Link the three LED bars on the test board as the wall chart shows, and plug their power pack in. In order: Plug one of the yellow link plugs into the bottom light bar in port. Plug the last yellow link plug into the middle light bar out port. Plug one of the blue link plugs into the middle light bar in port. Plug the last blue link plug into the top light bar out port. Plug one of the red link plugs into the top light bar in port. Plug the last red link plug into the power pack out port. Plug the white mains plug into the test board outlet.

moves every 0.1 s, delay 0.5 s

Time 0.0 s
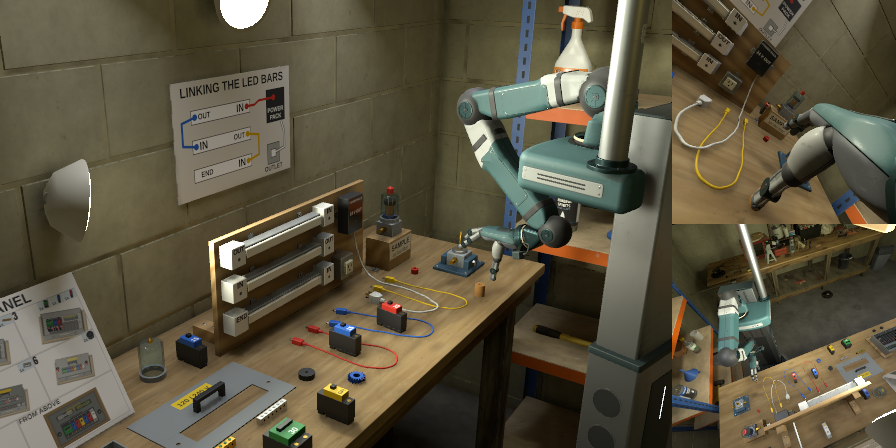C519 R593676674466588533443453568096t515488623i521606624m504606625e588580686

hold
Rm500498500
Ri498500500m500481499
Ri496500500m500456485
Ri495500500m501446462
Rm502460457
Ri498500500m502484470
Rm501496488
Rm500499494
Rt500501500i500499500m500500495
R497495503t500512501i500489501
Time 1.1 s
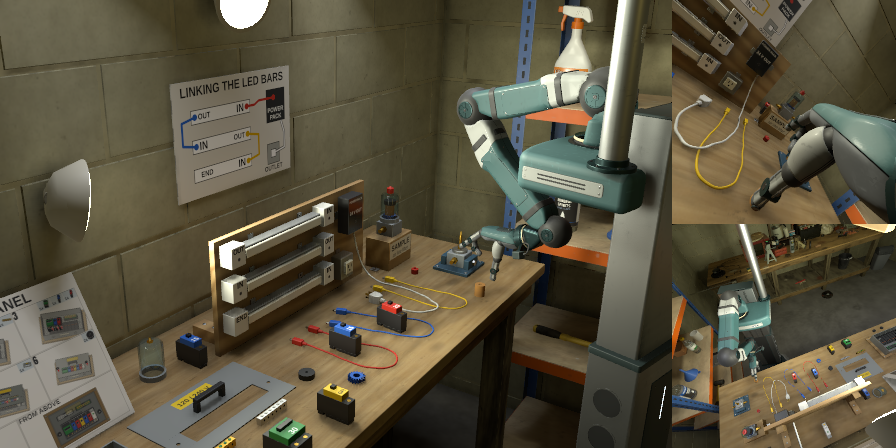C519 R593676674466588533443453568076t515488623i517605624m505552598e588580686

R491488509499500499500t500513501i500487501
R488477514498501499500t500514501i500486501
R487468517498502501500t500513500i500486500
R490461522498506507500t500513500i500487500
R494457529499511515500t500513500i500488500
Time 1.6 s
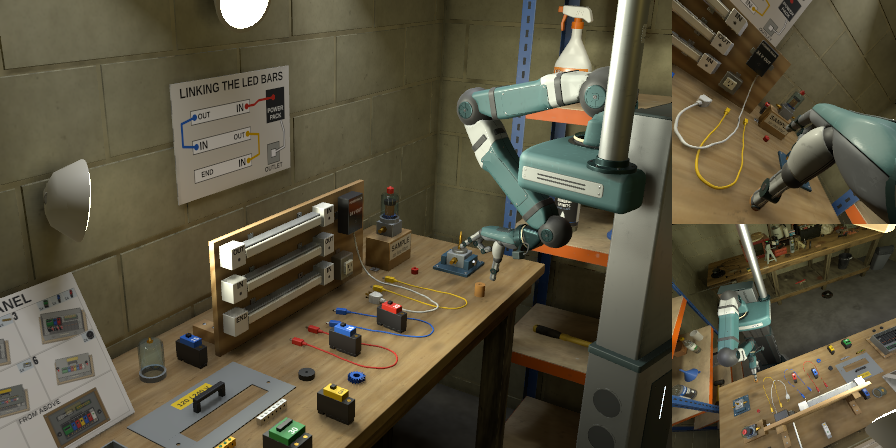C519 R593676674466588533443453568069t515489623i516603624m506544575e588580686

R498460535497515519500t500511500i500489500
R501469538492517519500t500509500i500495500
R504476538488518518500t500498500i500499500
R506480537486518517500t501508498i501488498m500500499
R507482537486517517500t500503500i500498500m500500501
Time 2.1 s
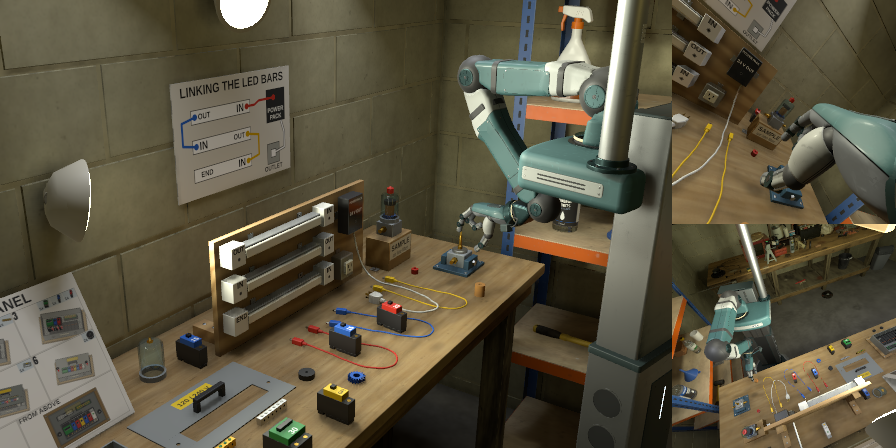C519 R587661683462587532451452573036t515511624i516580625m506544574e588561688

R507482537485517517500t501516497i501487497m500500499
R507482537484517515500t499499501i499503501m500500501
R507483536483516514500i499505501
R507483535483516514500
R507483534484516514500
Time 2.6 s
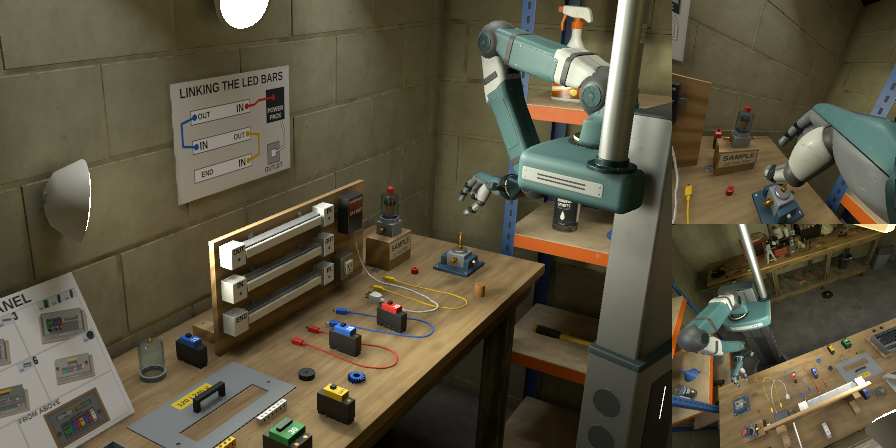C519 R588645704443576531496460592017t516523624i516567625m506544574e602538695

R507484532486515513500
R507486528489513512500
R506489523493511510500
R504492517495508508500
R503495510497505505500
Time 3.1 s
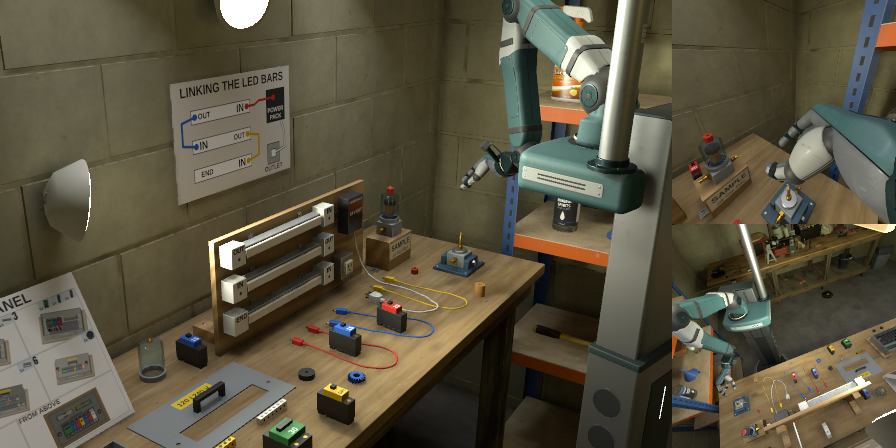C519 R590636721433569528529489595019t515523625i515570625m506544575e612520692

hold
hold
hold
hold
hold
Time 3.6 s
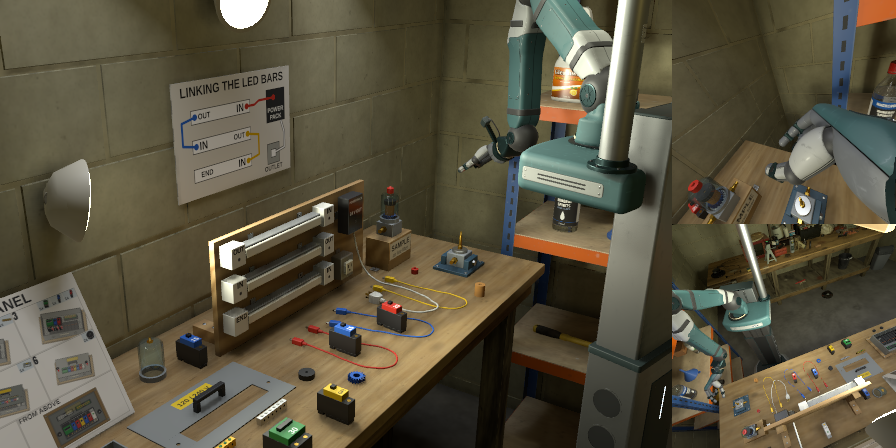C519 R592630733427560532547512587020t515523625i515571625m506544575e619510688

R500500500
Re501500497
hold
Re502500494
Re503500493
Re503500492
R500499500e503499491
Re504500490
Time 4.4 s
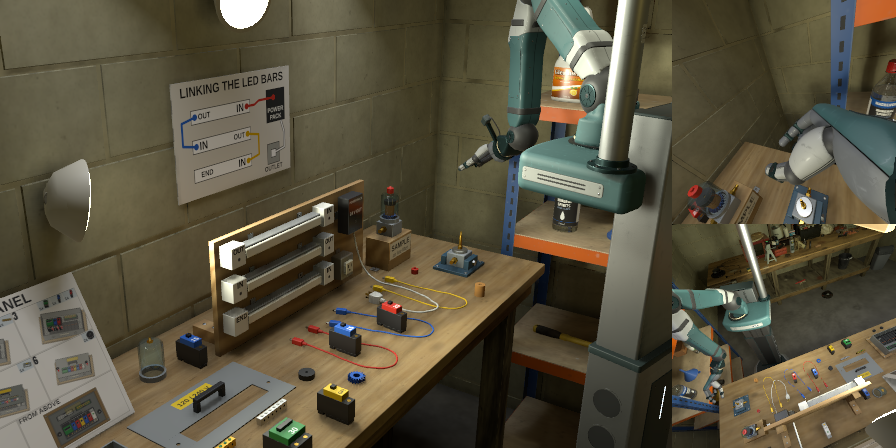C519 R592630734426560532548512587020t515523625i515571625m506544575e620510687

Re505501489
Re505501487
Re506502486
R500499500e506502484
Re507502482
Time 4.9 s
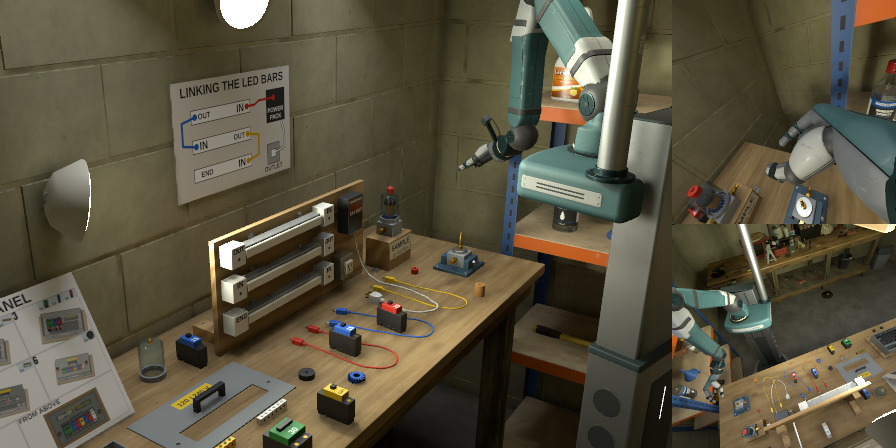C519 R592630734426560532548512587020t515523625i515571625m506544575e621510684

Re507503482
Re505503487
Re505504487
Re505504486
Re504502492
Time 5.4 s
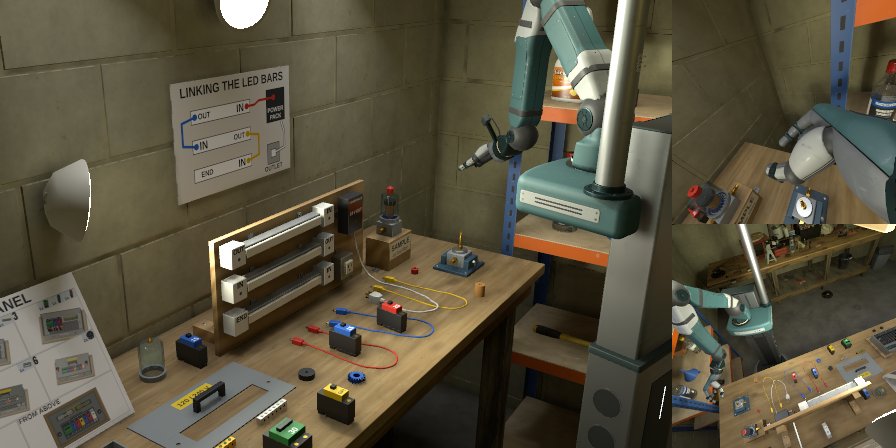C519 R592630734426560532548512587020t515523625i515571625m506544575e624511677

Re507504484
Re509505479
Re511507472
Re507505481
Re505504486
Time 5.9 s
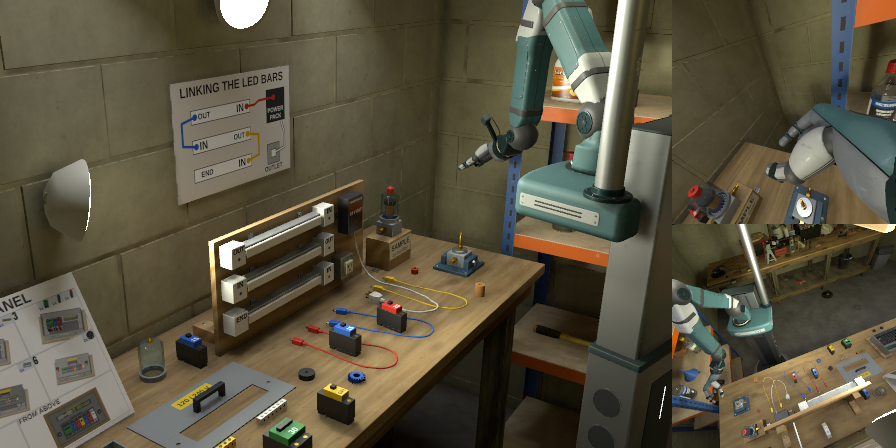C519 R592630734426560532548512587020t515523625i515571625m506544575e624511676

Re505505487
Re504503492
Re509508475
Re508507479
Re504502492
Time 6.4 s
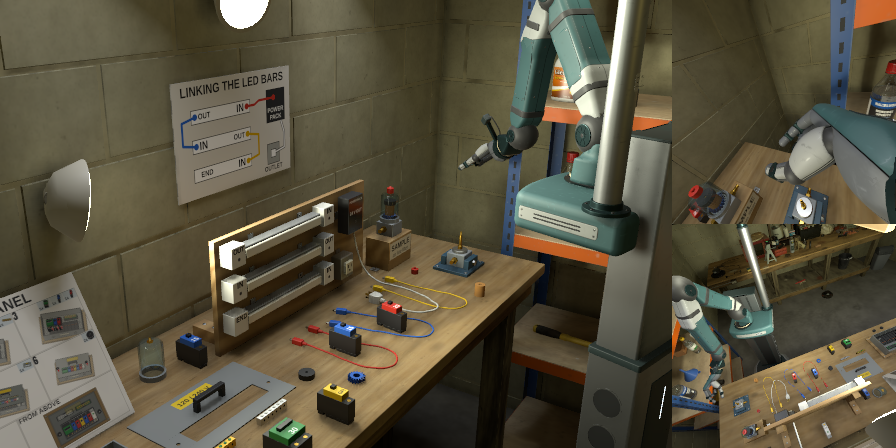C519 R592629734426560532548512587020t515523625i515571625m506544575e627512670

Re509509477
Re508507480
Re506505485
Re506506486
Re506506485
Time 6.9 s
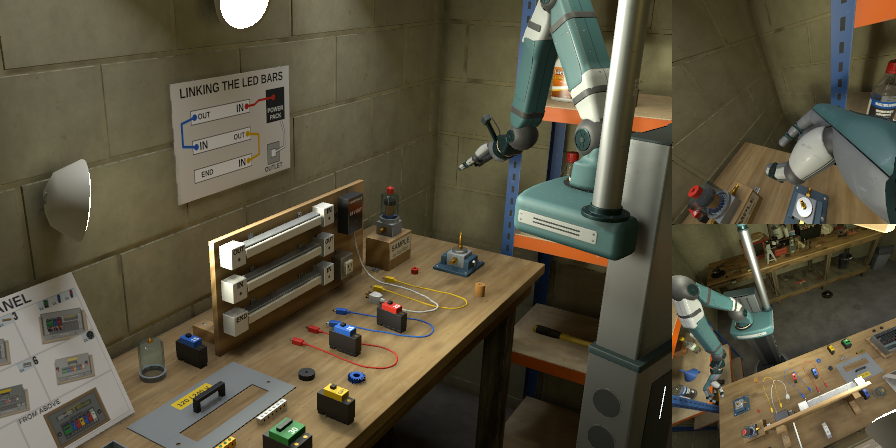C519 R592629734426560532548512587020t515523625i515571625m506544575e628513667

Re506506485
Re506506485
Re506506485
Re506506485
Re506506485
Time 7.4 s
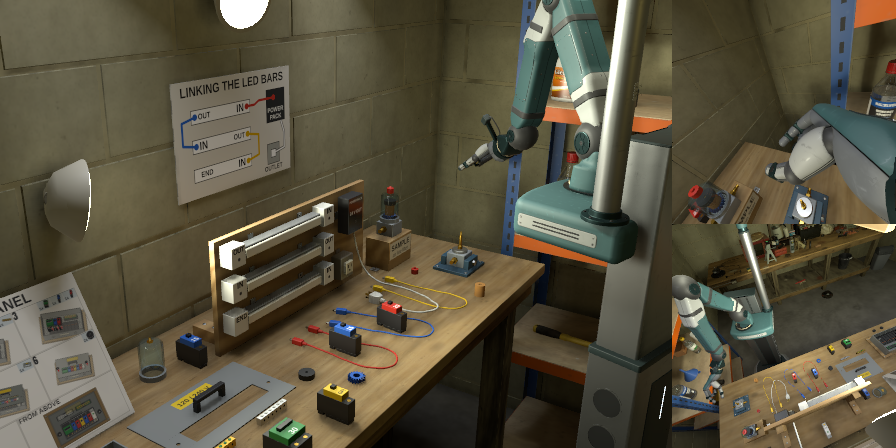C519 R592630734426560532548512587020t515523625i515571625m506544575e628514665

Re506506485
Re506506485
Re506506484
Re506506484
Re506506485
Re506506485
Re506506485
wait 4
R500499500
Re502501494
Re503503491
Re504504489
Re505504488
Re506506486
Re506507483
Re507508481
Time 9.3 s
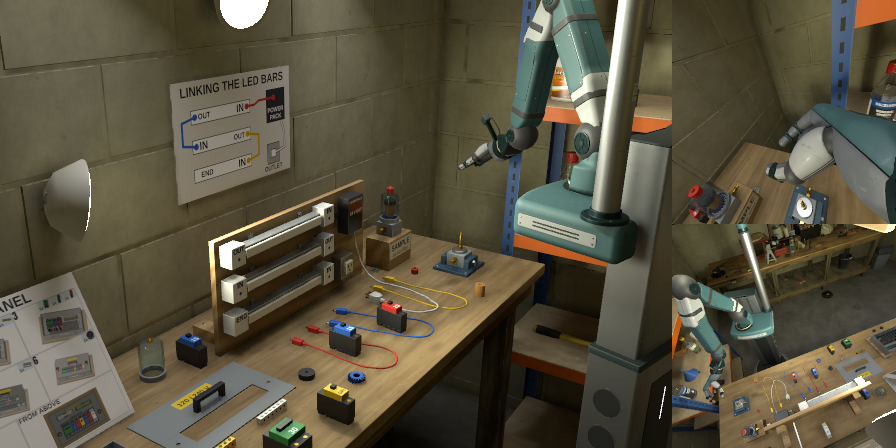C519 R592629734426560532548512587020t515523625i515571625m506544575e629514665

Re508509481
R500499500e508511479
Re509512478
Re509513478
Re508514479
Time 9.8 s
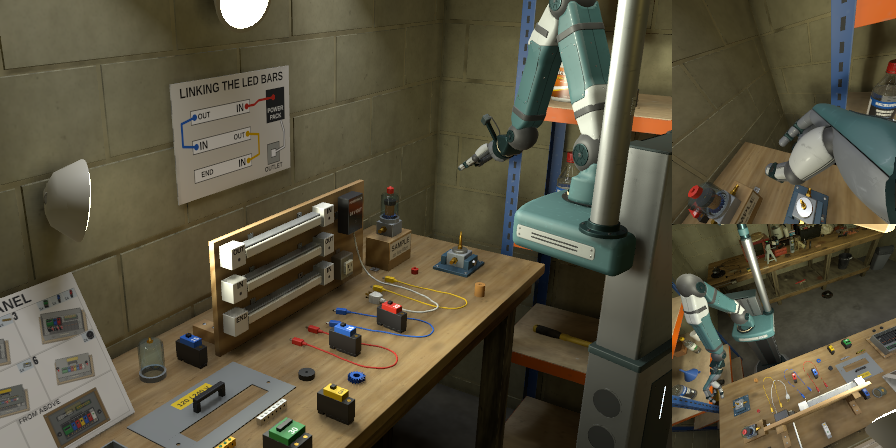C519 R592629734426560532548512587020t515523625i515571625m506544575e631517658

Re508515479
Re508516479
Re508517479
Re508518480
R500500500e507518481
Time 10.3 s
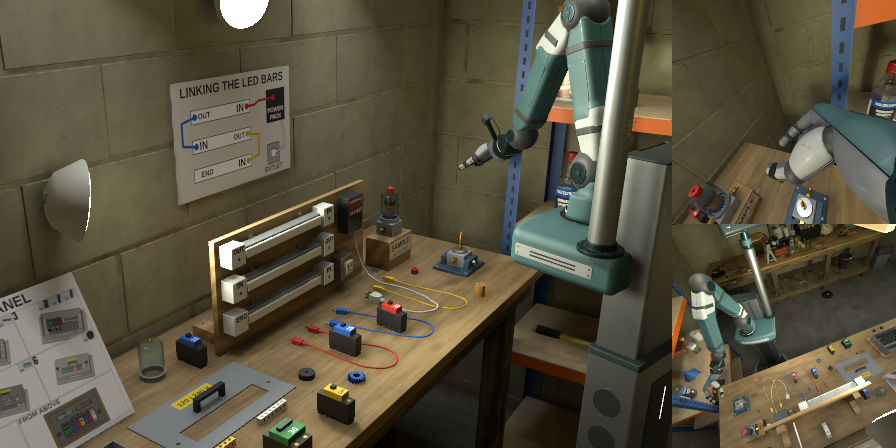C519 R592629734426560532548512587020t515523625i515571625m506544575e636524645

Re507518482
Re507519483
Re507520483
R500500500e506521483
Re506522484
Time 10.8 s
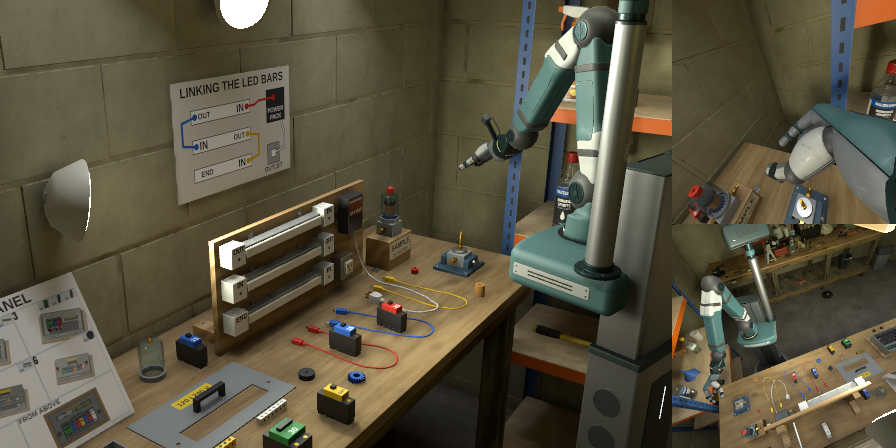C519 R592629734426560532548512587020t515523625i515571625m506544575e640531636

Re505519487
Re504514491
Re504515491
R500501500e502509495
Re505520487
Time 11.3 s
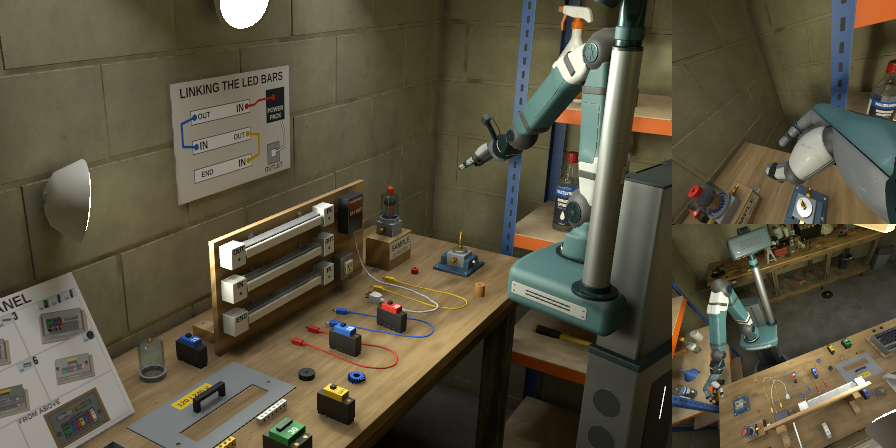C519 R592629734426560532548512587020t515523625i515571625m506544575e643541627

Re505520487
Re504514490
Re503515491
Re504515491
Re504515490
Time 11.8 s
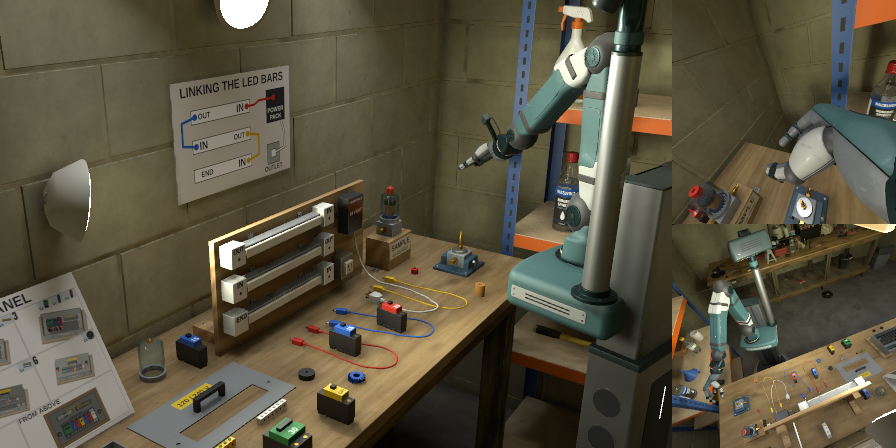C519 R592630734426560532548512587020t515523625i515571625m506544575e644543626

Re504515490
Re504515490
Re504515490
Re504515490
Re504515490
Re504515490
Re504515490
Re504515490
Re504515490
Re504515490
Re504515490
Re504515490
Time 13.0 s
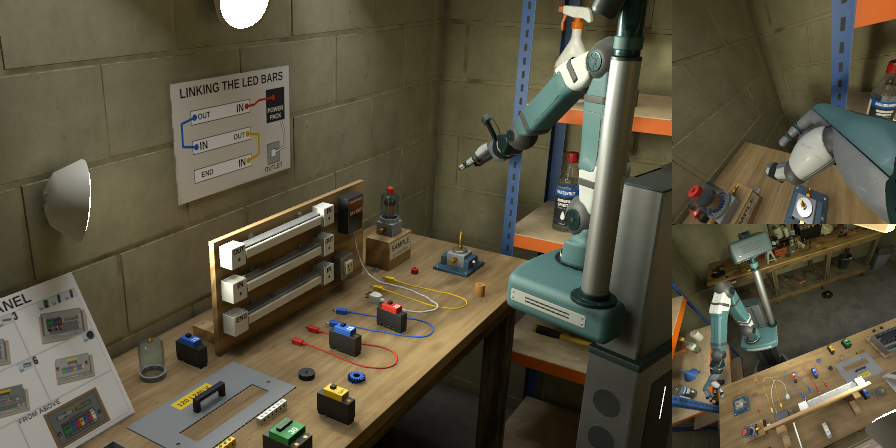C519 R592629734426560532548512587020t515523625i515571625m506544575e644544625

Re504515490
hold
hold
R500499500
Re502505496
Re503511492
Re504514491
R500500500e503513492
Re502508495
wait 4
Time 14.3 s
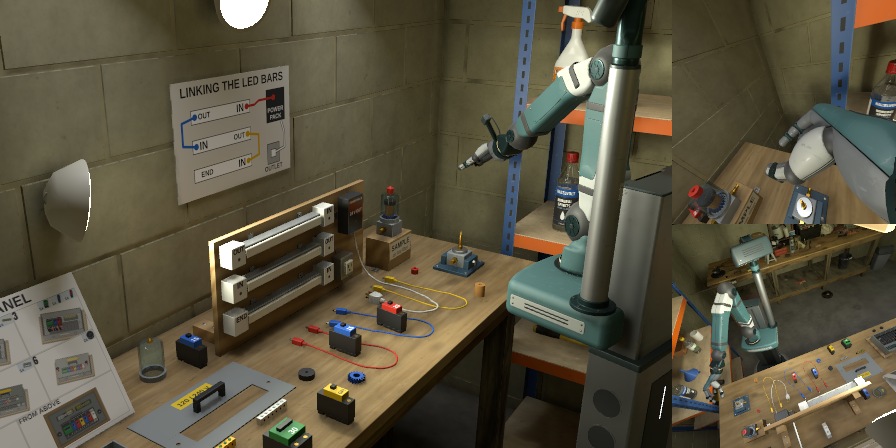C519 R592629734426560532548512587020t515523625i515571625m506544575e645548622

B500500501
B500500504
B500500510
B500500516
B500500522
B500500528
R500500500 B500500534
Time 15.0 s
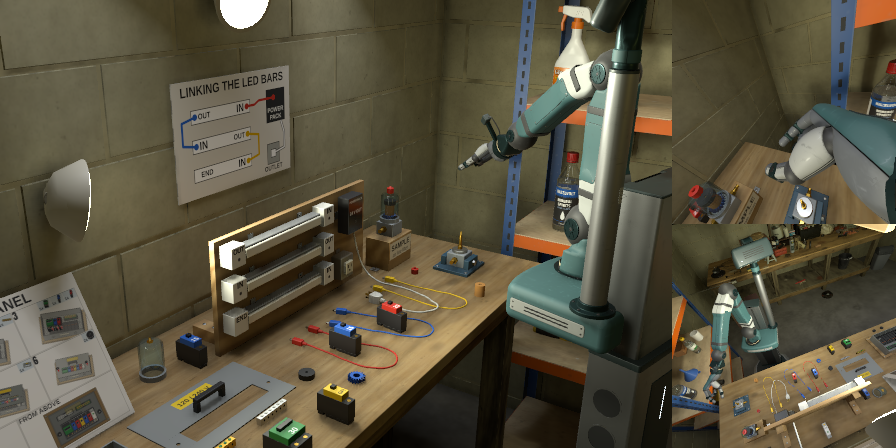C519 R592629734426560532548512587020t515523625i515571625m506544575e646550621

B500500539
B500500544
R499500500 B500500550
B500500555
R500500499 B500500559
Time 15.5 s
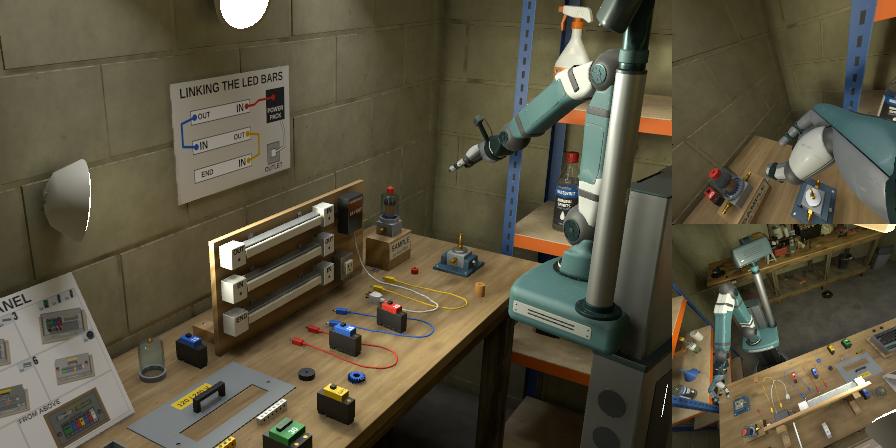C519 R582629728424560525540512591020t515523625i515571625m506544575e645550620

B500500563
B500500567
B500500571
B500500574
B500500577
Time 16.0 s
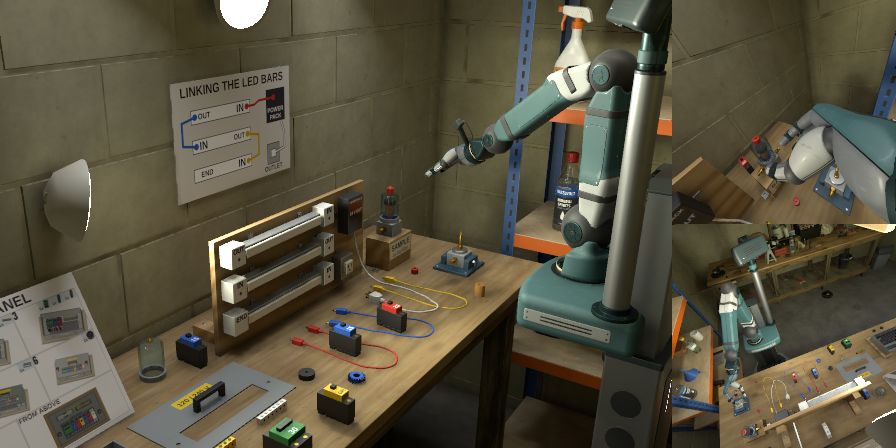C519 R563629714421560512524512596020t515523625i515571625m506544575e644550619

B500500580
R499500500 B500500582
B500500584
R500500499 B500500586
B500500588
